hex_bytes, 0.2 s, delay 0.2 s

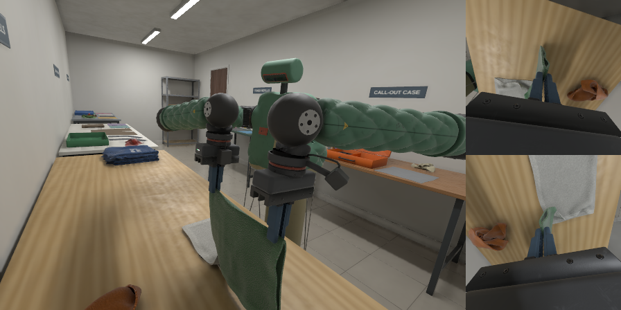R -37 231 558, -5 100 -4, 84 6 55, 5. L 93 231 355, -5 100 -3, -84 -6 -55, 6. Base. Camera 1264, 1 24 97, 100 -6 0

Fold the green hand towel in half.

9BC7BA7F682B8117F9FFF63483C7FF7D28027E4EF5800800800
